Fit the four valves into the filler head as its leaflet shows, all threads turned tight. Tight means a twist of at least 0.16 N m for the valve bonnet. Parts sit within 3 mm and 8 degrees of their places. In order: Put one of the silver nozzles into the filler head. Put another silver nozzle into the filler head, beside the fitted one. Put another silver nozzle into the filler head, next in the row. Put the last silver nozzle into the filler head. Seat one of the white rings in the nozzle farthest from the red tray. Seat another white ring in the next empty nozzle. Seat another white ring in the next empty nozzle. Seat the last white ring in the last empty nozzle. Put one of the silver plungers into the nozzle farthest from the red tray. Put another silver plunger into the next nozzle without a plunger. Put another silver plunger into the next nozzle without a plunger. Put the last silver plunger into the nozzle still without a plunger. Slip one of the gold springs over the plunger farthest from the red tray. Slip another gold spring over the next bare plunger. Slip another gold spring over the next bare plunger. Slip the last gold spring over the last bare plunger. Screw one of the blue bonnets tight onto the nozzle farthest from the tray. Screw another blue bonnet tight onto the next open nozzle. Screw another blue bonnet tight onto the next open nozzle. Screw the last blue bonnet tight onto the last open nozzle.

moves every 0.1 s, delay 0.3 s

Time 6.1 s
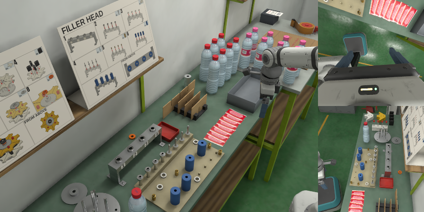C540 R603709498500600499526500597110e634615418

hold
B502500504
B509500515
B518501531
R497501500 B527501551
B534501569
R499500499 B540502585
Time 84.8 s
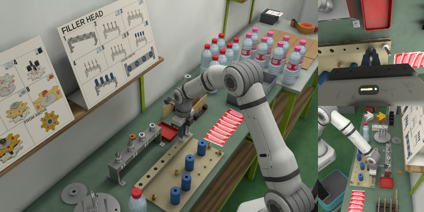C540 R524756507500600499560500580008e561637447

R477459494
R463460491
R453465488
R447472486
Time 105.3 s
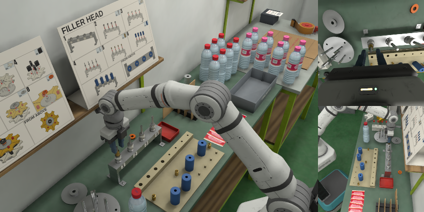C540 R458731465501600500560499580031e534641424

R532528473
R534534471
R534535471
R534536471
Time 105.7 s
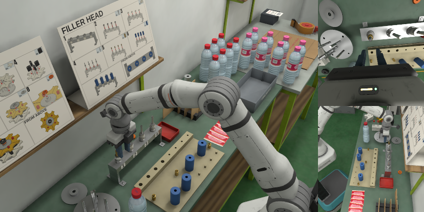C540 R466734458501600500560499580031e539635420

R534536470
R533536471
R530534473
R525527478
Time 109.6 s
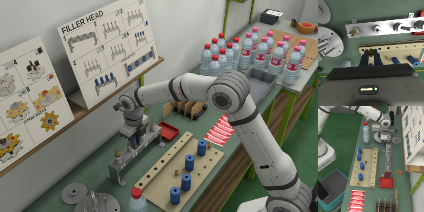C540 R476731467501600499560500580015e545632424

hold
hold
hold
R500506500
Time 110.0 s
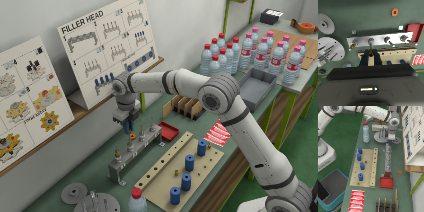C540 R468724481501600499560500580015e541638430

R500512500
R500513500
R500510500
R500512500
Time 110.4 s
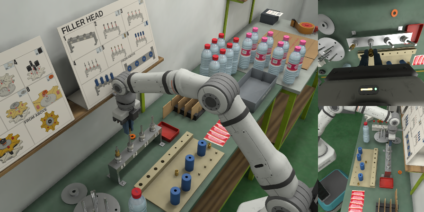C540 R468724481501600500560500580015e541638430

R500518499
R500523500
R500523500
R501518500
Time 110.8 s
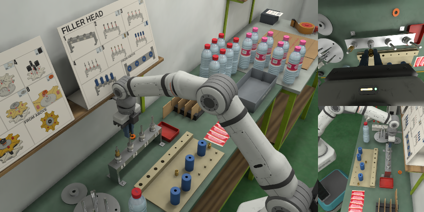C540 R468729481501600500560500580015e540640430

R501511500
R500505500
hold
hold
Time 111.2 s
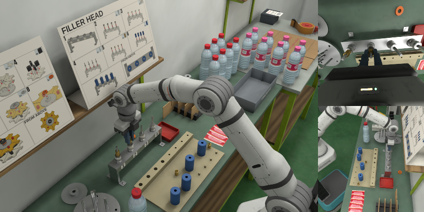C540 R468738481501600499560500580015e538642432

R500501500500500500516
hold
hold
hold
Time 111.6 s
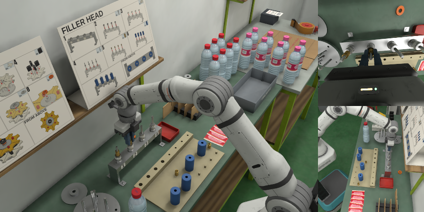C540 R468739481501600500560500580015e537642432

hold
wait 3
R500488500
R501476500
R502469499
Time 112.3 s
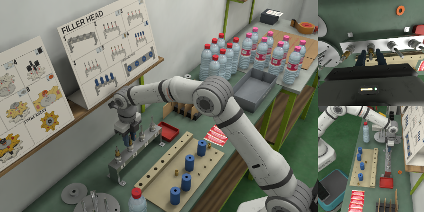C540 R468740481501600500560500580031e537642432

R506474498
R515490495
R526506492
R537520488
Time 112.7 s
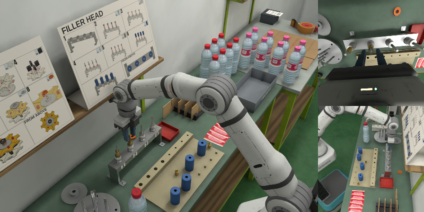C540 R469731481501600500560500580031e539640431

R543528486
R547533485
R547535485
R546536484
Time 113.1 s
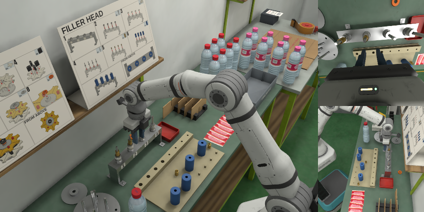C540 R480734477501600500560500580031e545634428

R545536484
R544535485
R542533486
R535528488
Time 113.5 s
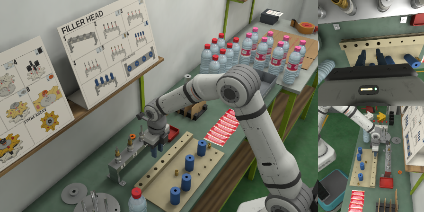C540 R499748471501600500560500580031e553629426

R525520491
R514511495
hold
hold
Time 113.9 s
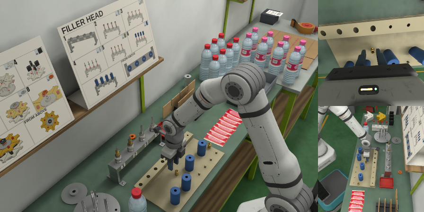C540 R514761465501600499560500580031e556628427

hold
R500509500
R500518500
R500521500
R500515500
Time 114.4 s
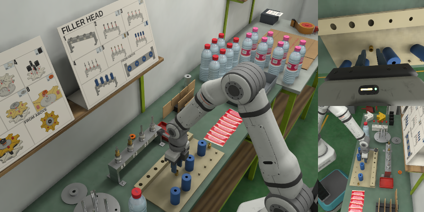C540 R517762464501600500560500580031e556628428

R501508500
hold
R500500500
R500499500500500500470
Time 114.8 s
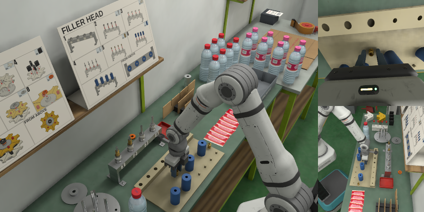C540 R517770464501600499560500580031e553631431

hold
R500500500
hold
hold
hold
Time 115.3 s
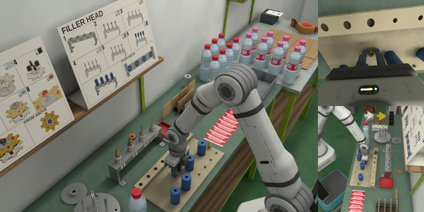C540 R517770464501600500560500580023e552632431

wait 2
R499488500
R498475502
R492460507
R487452512
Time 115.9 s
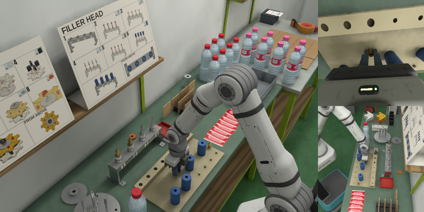C540 R517770464501600499560500580015e552632431

R479450518
R474452522
R469457527
R465460530
